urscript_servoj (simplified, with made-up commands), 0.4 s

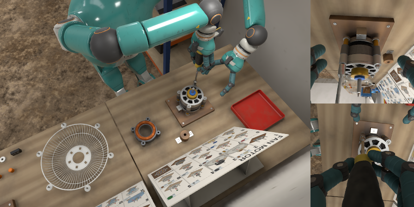R joints 145 36 -88 79 121 -90 76, 477 52 245, 0 1 -100, 100 -6 0, 15, tips 0 -17 145, 12 15 146, -12 16 146. L joints 123 70 -98 91 -41 62 19, 534 111 125, -12 -56 -82, 97 -23 1, 105, tips 0 61 146, 12 -60 147, -12 -61 147. Torso joints 386. Base. Camera 777 -405 930, -37 29 -88, 66 75 -3
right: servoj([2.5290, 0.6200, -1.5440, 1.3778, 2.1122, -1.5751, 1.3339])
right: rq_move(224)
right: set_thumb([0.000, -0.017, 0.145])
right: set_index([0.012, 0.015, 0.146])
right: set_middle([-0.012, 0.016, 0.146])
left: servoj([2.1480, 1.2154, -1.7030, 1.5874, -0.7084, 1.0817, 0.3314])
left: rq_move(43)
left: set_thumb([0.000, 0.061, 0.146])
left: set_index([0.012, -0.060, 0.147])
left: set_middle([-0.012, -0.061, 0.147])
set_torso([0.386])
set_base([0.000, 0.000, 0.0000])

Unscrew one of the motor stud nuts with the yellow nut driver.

right: servoj([2.4397, 0.6122, -1.4044, 1.3706, 2.0110, -1.6596, 0.4188])
right: rq_move(254)
right: set_thumb([0.000, 0.007, 0.134])
right: set_index([0.012, -0.004, 0.137])
right: set_middle([-0.012, -0.003, 0.137])
left: servoj([2.1476, 1.2146, -1.7030, 1.5866, -0.7081, 1.0819, 0.3311])
left: rq_move(42)
left: set_thumb([0.000, 0.062, 0.146])
left: set_index([0.012, -0.061, 0.147])
set_base([0.000, 0.000, -0.0002])
